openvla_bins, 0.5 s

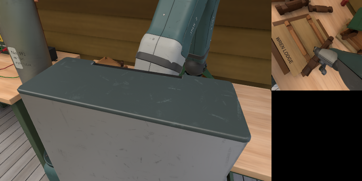R 198 117 723, -4 100 -4, 2 4 100, 0, tips 56 87 79, 23 53 78, 5 34 82. Base. Camera 1375, 2 -82 -57

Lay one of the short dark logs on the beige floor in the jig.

115 127 129 127 159 150 0 128 128 128 128 128 128 128 128 128 128 128 128
